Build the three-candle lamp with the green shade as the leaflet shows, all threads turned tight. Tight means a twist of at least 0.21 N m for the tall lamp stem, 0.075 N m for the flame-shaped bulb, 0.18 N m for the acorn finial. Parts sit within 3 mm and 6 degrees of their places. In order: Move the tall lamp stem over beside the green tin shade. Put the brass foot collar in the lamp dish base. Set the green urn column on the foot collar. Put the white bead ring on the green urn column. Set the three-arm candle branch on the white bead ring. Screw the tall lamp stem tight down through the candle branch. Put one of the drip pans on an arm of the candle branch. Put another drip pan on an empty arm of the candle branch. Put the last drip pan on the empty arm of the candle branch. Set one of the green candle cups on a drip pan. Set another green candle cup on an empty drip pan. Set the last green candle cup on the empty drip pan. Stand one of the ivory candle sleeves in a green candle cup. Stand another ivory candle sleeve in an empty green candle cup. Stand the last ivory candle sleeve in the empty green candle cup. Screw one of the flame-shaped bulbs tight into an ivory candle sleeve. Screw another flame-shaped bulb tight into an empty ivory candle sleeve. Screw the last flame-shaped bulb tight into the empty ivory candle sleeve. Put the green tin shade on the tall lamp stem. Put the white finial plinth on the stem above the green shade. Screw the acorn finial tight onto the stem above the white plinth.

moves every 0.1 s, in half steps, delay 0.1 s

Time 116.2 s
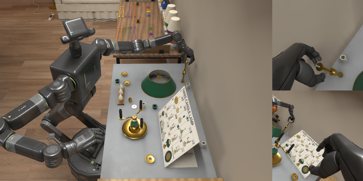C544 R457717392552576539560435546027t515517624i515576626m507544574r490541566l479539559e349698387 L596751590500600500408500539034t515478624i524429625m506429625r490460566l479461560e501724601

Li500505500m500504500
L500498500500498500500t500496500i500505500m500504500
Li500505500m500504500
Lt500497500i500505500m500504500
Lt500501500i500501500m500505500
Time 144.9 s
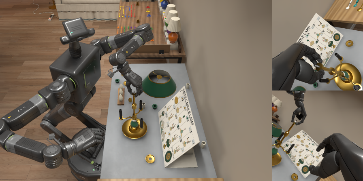C544 R457717392552576539560435546027t515517624i515576626m507544574r490541566l479539559e349698387 L496717468500600501411499546017t516469624i524437625m506437625r490460565l479461559e513668552

L501498502498604501500r500500497
L501498502498600501500r500500497l500500498
L501498502498600501500t500483494r500500497l500500498
L501498502498598501500t499485495i499507498m500508497l500500498
L501498502498598501500t499483495i499508498m500509497r500499497l500499498
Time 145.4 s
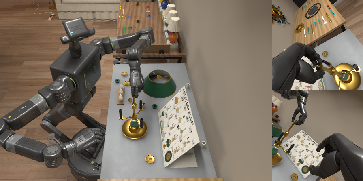C544 R457717392552576539560435546027t515517624i515576626m507544574r490541566l479539559e349698387 L496717468499600501484499599016t516468624i523437625m506437625r490460560l479460555e517683566

L501498502499602498500t499485495i499507498m500508497l500499498
L501498502499606498500t499487496i499506498m500507497e505530435
L500498500498608501500r500499499l500499499
L500498500498592501500t499485495m500508497l500499499
L501498502500552500500t499484495r500499499
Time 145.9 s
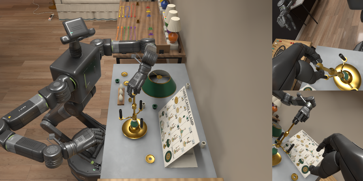C544 R457717392552576539560435546027t515517624i515576626m507544574r490541566l479539559e349698387 L497717468500600501575500566017t516469624i523437625m506438625r490459557l478459552e519694553

L499498503500518500500r500499499
Li499507498r499499499
hold
L498498501501500497500t499486496i500505499m500506498r500499500
L498498501501498497500t500494499i500502500m500503499
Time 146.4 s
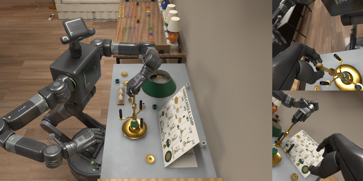C544 R457717392552576539560435546027t515517624i515576626m507544574r490541566l479539559e349698387 L497717468499600500589501546016t515469624i523438625m506438625r490458556l478458551e518696548

L501498502502496499500t500501500i500499500m500499500r501500500
L501498502500488500500i499498500r500501500
L499498503499476498500t500501500i499498500m500498500
L500500504500446496500t500501500i500498500m500498500e503486550
L501500506501416497500
